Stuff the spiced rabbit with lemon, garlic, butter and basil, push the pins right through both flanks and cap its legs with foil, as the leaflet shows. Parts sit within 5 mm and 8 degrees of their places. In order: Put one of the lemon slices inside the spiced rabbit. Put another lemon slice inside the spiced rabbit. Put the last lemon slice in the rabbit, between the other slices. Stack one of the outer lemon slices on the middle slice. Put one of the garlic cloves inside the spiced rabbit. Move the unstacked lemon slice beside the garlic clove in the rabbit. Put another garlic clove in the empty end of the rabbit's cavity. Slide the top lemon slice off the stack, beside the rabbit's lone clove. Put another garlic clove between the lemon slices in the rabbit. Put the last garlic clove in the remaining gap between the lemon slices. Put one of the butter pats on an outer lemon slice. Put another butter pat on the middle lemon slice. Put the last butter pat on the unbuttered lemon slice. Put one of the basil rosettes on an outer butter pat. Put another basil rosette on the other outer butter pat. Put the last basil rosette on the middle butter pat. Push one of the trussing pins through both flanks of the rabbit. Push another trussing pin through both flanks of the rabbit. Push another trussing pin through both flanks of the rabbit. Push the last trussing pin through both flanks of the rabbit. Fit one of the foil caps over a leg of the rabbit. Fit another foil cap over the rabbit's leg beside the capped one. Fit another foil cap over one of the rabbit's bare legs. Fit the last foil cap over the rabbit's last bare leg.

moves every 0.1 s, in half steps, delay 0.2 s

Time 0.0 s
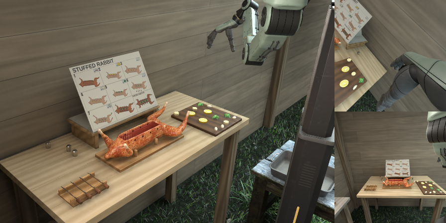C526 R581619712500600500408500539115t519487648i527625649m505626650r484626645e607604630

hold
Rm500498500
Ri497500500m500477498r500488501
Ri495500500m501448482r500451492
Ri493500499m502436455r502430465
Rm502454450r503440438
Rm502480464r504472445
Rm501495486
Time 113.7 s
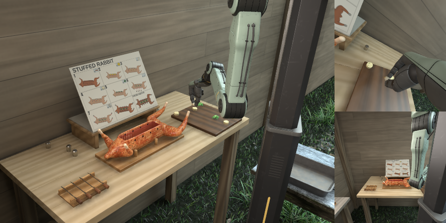C526 R544683662502600503446498584000t520546649i521575650m508552586r487549576e573636551

R447488439497462500500
R449488441497462500500
R449488441497460500500
R449490441497460503500
R449490441497462503500
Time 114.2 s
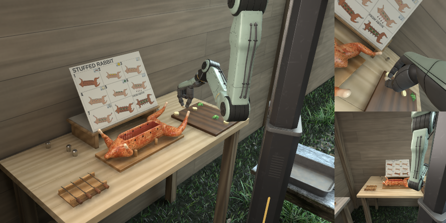C526 R530679645502600504420499559000t520546649i521575650m508552586r487549576e574635546

R449490438497462500500
R449490438497462500500
R447492439497462500500
R447492439497462500500
R447492439499462501500
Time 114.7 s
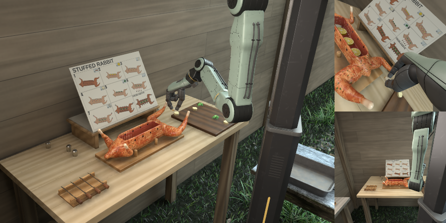C526 R516676628500600504403500526000t520546649i521575650m508552586r487549576e576635545

R447492439499462501500
R447494437497462500500
R447494437497462500500
R446496438499462501500
R446496438499462501500
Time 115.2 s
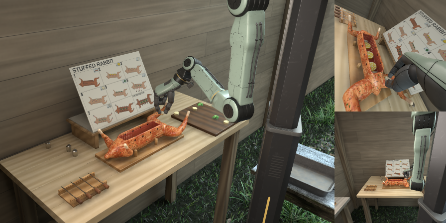C526 R501674611500600504401500489000t520546649i521575650m508552586r487549576e577635548

R446496438497462500500
R446498438497462500500
R446498438497462500500
R447498439497462500500
R449500441499464501500
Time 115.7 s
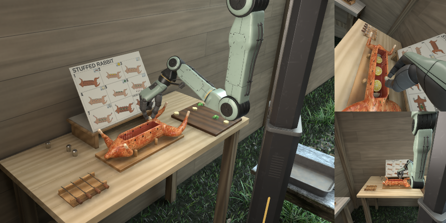C526 R486673594499600504411500454000t520546649i521575650m508552586r487549576e572636554

R453500445499466501500
R462498456497472500500
R474500470499482499500
R487500485500492500500
R496500496499498501500
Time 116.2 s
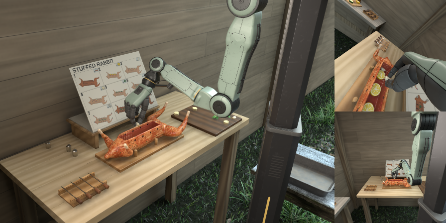C526 R474672580498600503429501429000t520546649i521575650m508552586r487549576e564635559

hold
hold
R507518496
R511538491
R510550493
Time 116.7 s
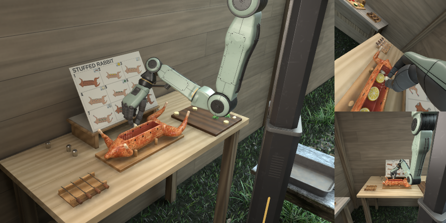C526 R473673579497600503431500428000t520546649i521575650m508552586r487549576e564635559

R506550497
R503546500
R500542500
R500532500
R500520500t500502499m500500499r500500499
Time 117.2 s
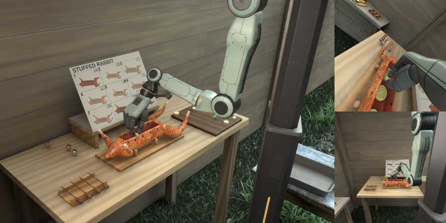C526 R475686577498600502431500428000t520546649i521575650m508552586r487549576e567636557

R500510500t500501500i500499500r500500499
Rt500499500i500501500m500500501r500500501
Rm500500501r500500501
Rt500499500i500502500
Rt500499500
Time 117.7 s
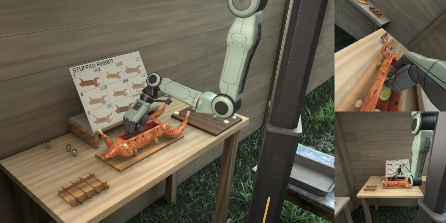C526 R475690577497600502431500428000t519545649i521575650m508553586r487549576e567636557

Rt500498500i499503500
hold
Rt500498500i499503500
hold
hold
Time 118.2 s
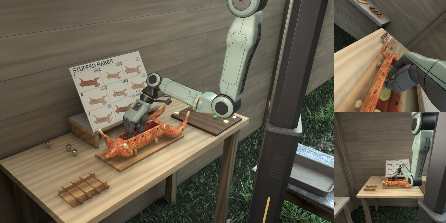C526 R475690577497600502431500428003t519543649i520578650m508553586r487549576e567636557

Rt501499500
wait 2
R500482500
R500462500
R500440500t500498500i500499500m500500501r500500501
R506428503500502500500t500494500i500501500m500500502r500500502
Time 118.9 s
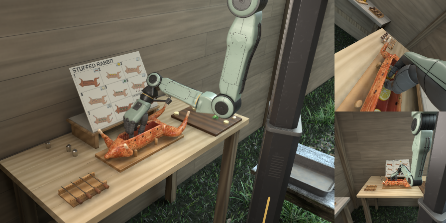C526 R475687577497600502431500428005t520542649i520579650m508553586r487549576e567636557

R526438519500514500500t500493500r500500503
R549458538499528499500i500501500m499500502
R569474552499534499500i500498500
R581480560499534499500
R587484562499532499500m500500501
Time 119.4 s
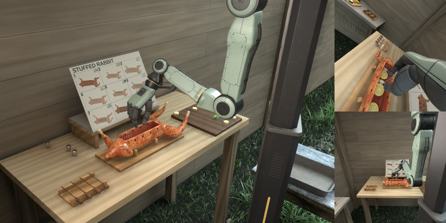C526 R482672583497600503421499438012t520535649i520580650m508552588r487549579e573636554

R587488562501530499500
R587492562501530499500
R585494561500530497500
R585494561500530497500
R584496560501530496500
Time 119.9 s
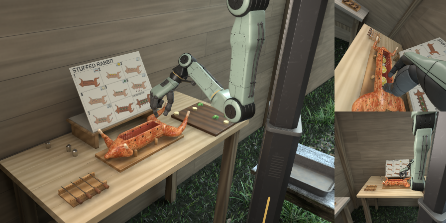C526 R506668600497600502406498465012t520534649i521578650m508552589r487549579e578635544

R584500560501528496500
R585502561501528496500
R587504562500530497500
R588506561500530497500
R591510561501532499500
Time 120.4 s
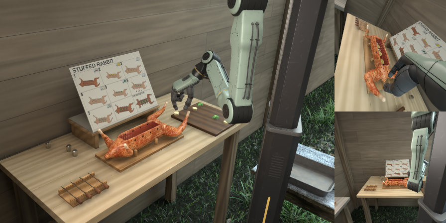C526 R529667616498600502400498492012t520534649i521578650m508552589r487549579e574635542

R591512561503530497500
R592516559501530496500
R591518558500530497500
R591522558500530497500
R591524558500528497500
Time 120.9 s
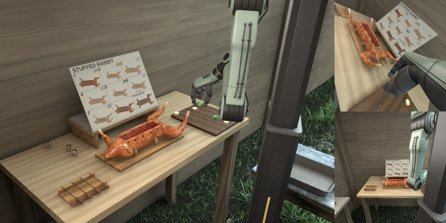C526 R554670633498600502402497521012t520534649i521578650m508552589r487549579e572636550

R591528555500528497500
R591530555500528497500
R591530555501528499500
R592530554503530497500
R589532551501530496500
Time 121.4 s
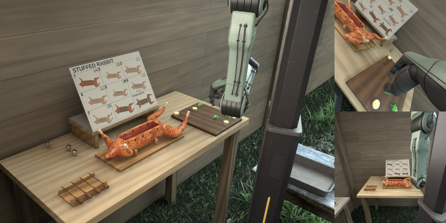C526 R579677648498600502411497546012t520534649i521578650m508552589r487549579e576635561

R584530548500528497500
R569524540501524499500
R553518531501520499500
R532512519501512499500
hold
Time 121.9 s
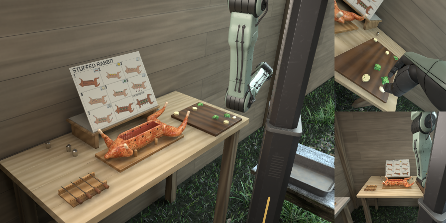C526 R600685661499600502425498566012t520534649i521578650m508552589r487549579e583634570

R501500501
hold
hold
R497516497
R491538492
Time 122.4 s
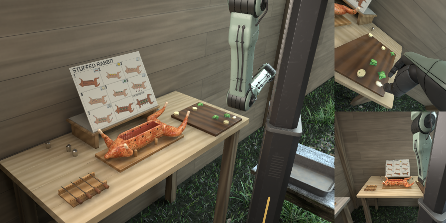C526 R603686662499600503428498569012t520534649i521578650m508552589r487549579e584634571

R490550490
R494550495
R497540497
R500528497
R501516499
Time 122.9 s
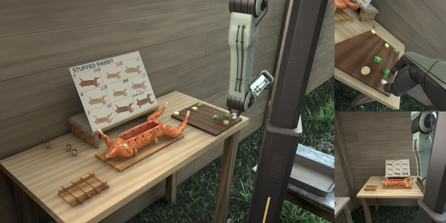C526 R602697661499600502427498569012t520534649i521578650m508552589r487549579e582634569

hold
Rt499500500
hold
Ri500499500
Rt499504500i500495500
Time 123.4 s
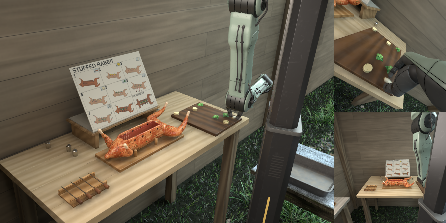C526 R602699661500600503428498569011t520535649i521578650m508552589r487549579e583634569

Ri501494500
Rt499505500i501494500
Rt499506500i501494500
Rt499506500i500494500
Rt499507500i500494500
Rt499504499i500498499
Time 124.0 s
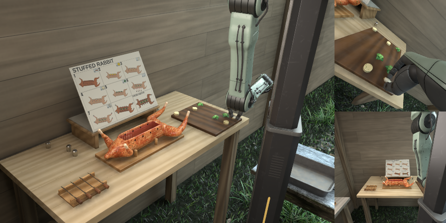C526 R602699660500600502428498569004t520538649i522570651m508552589r487549579e582634569

Rt500505498i501497498m500500498r500500499
Rt500505498m500500497r500500498
Rt500506498m500500497r500500497
Ri500497500m500500497
hold
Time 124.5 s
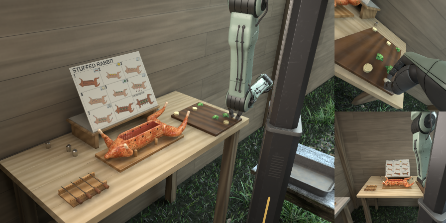C526 R602699661500600502428498569003t520539649i522568650m508552587r487549578e582634569

hold
R499498501
R497488500
R493478499500494500500
R486470495500486500500
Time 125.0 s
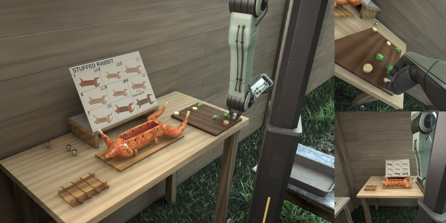C526 R602698661499600503428498569002t519540649i521569651m508552585r487549576e582634569

R464468486500476500500
R438468475500468500500
R418470467500464500500
R407472462500462500500
R401474459500462500500
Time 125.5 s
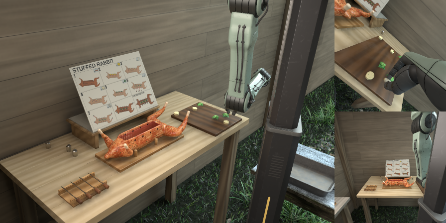C526 R591690657500600503415498553002t519540649i521569651m508552585r487549576e579635567

R400476458499464501500
R401478456499466501500
R400480455499466501500
R400478455499468501500
R400480452499468501500
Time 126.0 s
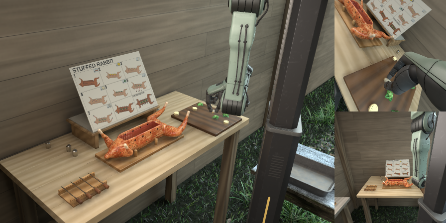C526 R564683645500600503402500521002t519540649i521569651m508552585r487549576e574636559

R401480451500468503500
R402482449500468503500
R404482448499466501500
R405484443497466503500
R406486439499466504500
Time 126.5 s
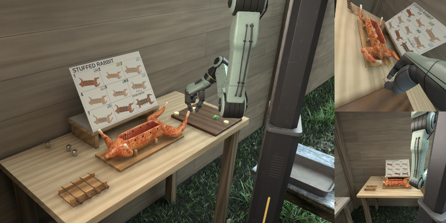C526 R537678632500600503401501490002t519540649i521569651m508552585r487549576e573636554

R407488435500466503500
R410490432499466501500
R413492432497468503500
R413492432497468503500
R413492429499466504500
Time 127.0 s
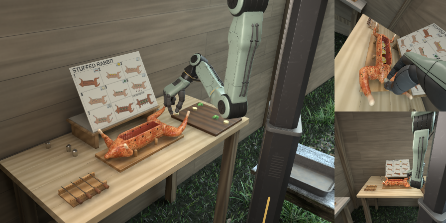C526 R512674614500600503409501458002t519540649i521569651m508552585r487549576e572636554

R416494429499466504500
R422496432499470501500
R433496443499474501500
R451496456497480503500
R471498475497490503500
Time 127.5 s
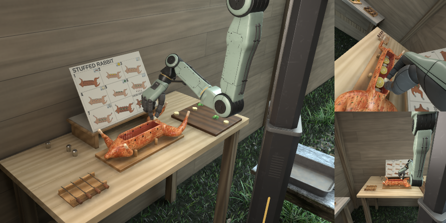C526 R489673595499600504426502433002t519540649i521569651m508552585r487549576e567635559

R490500490
R499500499
hold
hold
R503514497
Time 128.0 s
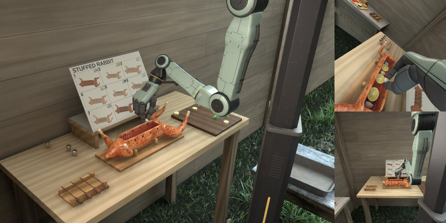C526 R484672591498600502431500428002t519540649i521569651m508552585r487549576e565635560

R508532491
R508544491
R505550494
R501548499
R500544500
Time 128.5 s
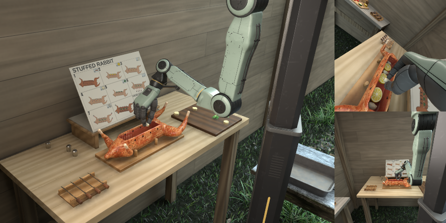C526 R485680589498600502431500428002t519540649i521569651m508552585r487549576e568636558

R501534501
R501524501t501503500r500500499
R500512500t500502500i500498500
Rt500500499i500501500r500500501
R500502500t500500499r500500501
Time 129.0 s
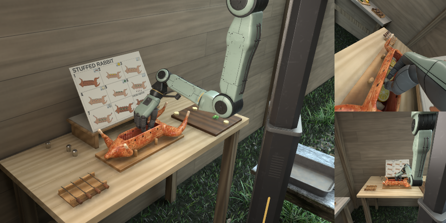C526 R485690589498600502431500428002t519540649i521569651m508552585r487549576e569636557

Rt500499500
Rt500499500i500502500
Rt500498500i499503500
Rt500497500i499505500
Rt500498500i499505500
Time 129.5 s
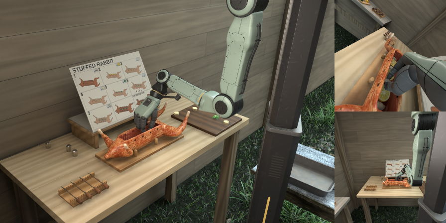C526 R485690589497600502431500428004t519538649i522570651m508552585r487549577e569636557

Ri499505500
Rt500502500i499504500
Ri499504501
hold
hold
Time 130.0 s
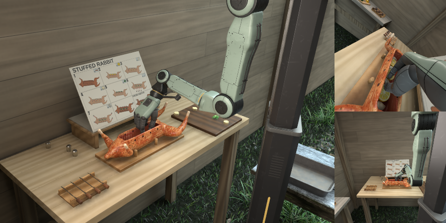C526 R485690589497600502431500428007t519537649i521575651m508553585r487549577e569636557

hold
R500486500i500501500
R500468500
R500452500m500500502r500500501
R500442500i500499500m500500503r500500502
R500444500t500501500r500500502
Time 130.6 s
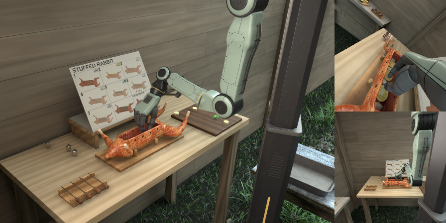C526 R485683589497600502431500428007t519538649i521576651m508553585r487549577e568636557

R500456500i500498499m500500502r500500502
R499476499m500500502
hold
hold
hold
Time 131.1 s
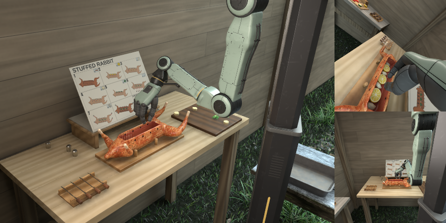C526 R485674589497600502431500428005t519539649i521574650m508552589r487549579e567635558

R500502500506506503500t500502500i500499500
R501502499509514505500t500505500i500496500
R503500494513522507500t500505500
R503500491517524508500t500505500i500496500
R501516493513520507500t500505500i500496500
R500536497507514504500t500505500i500496500
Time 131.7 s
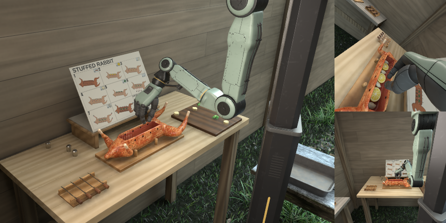C526 R485674589495599511422503437000t519543649i521570650m508552589r487549579e575636552

R500548500t500505500i500495500
R500550500t500504500i500495500
R500546500501500501500t500501500i500497500
R501540499t501507498i501494498m500500499r500500499
R501530499t501506498m500500496r500500496
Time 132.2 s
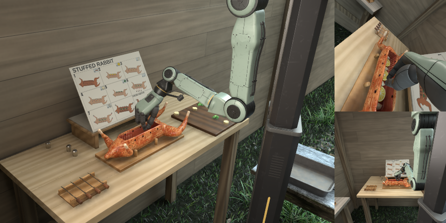C526 R485685589494599516417504444000t519549649i522565651m508552589r487549579e579635549

R500518500500496500500
R500508503499488499500m500500496r500500496
R500508503496482496500t501508498i501493498m500500497
R500506506494474492500r500501498
R500506506493468487500
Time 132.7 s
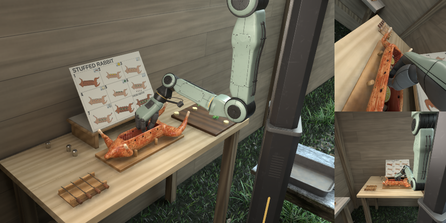C526 R485690589493599515421503439000t519549649i522564650m508552585r487549575e577636550

R497506506491464489500m500500499
R497504506491464489500
R500504506491468489500
R500504506493472490500
R499504504496478493500
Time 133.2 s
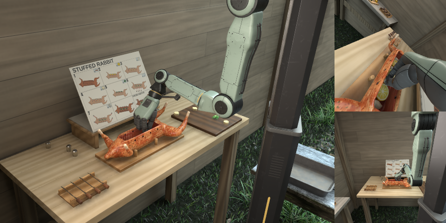C526 R485690589498600506443504418000t520550649i522564650m508553583r487550573e564635560

R500504503497486494500
hold
hold
hold
R500492500
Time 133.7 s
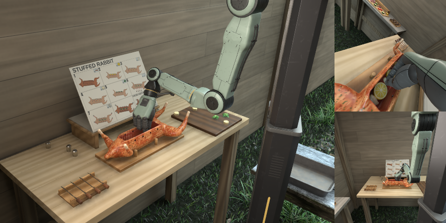C526 R485690590501600503455503411000t520550649i522564651m508553583r487550573e560634564

R500476500
R500454500500498500500
R500438500t501509497i502492497m500500499r500500499
R500438500t501510497i502491497m500500498r500500498
R500450500t501511496i502490496m500501497
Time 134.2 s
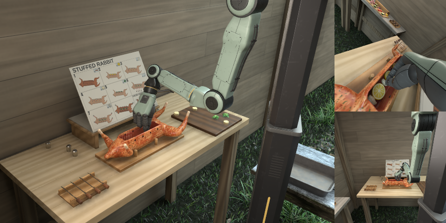C526 R485683590501600503456504410000t519550649i522564650m508553583r487550573e559634564

R500472500t501512496i501488496m500501497r500501498
Rt501513495i501487495m500501497r500501498
R500500500t501510497i501490497m500500497r500501497
Rt501503499i501496499m500500497r500501497
Ri501497499m500500501r499500500
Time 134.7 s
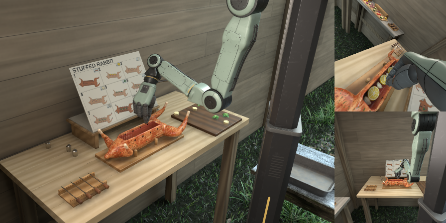C526 R485674590502600503456504410000t519551649i522564650m508554578r487551570e558634565

Rt501502498i501497499m500499504r500499503
Rm500499505r500499504
R502500504500502500500r500499503
R510500518499508501500t500497500i499503500m500500503r500499503
R522500535499516501500t500486501i498513501m500500506r500499505
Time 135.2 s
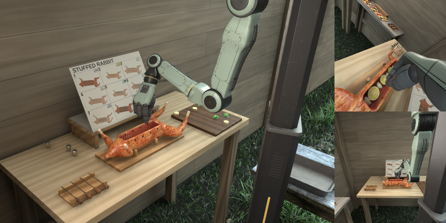C526 R485674590502600503456503410000t519549648i523564651m508553581r486550572e558634565

R534500557497526500500t500480500i498520500m500500507r500499506
R545500575496532502500t500482500i498517500m500500503r500499505
R553502583499534501500m500500503
R558504585501534501500t500496500
R562506583501532501500t500499500
